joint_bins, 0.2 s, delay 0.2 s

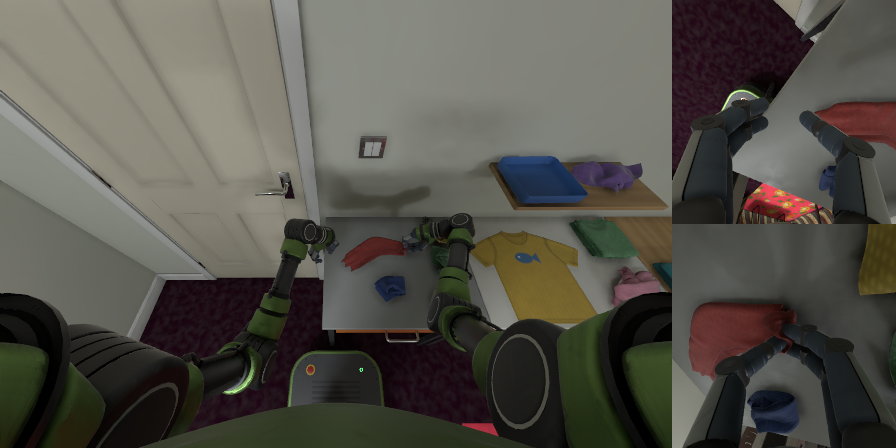R joints 25 20 67 57 -99 82, 572 -306 834, 7 30 -95, -22 -93 -31, 0, tips 0 -5 145, 12 7 146, -12 7 146. L joints -17 5 103 26 -77 138, 507 43 885, 0 1 -100, 51 -86 0, 34, tips 0 26 145, 12 -25 146, -12 -25 147. Torso joints 673. Base. Head 0 55. Camera 106 -2 1668, 57 0 -82, 0 -100 0

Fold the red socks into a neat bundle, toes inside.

128 128 128 128 128 128 0 128 128 128 128 128 128 128 128 128 128 128 128 128 128 128 68 128 128 128 128 128 128 128 128 128 128 128 128 128 128 128
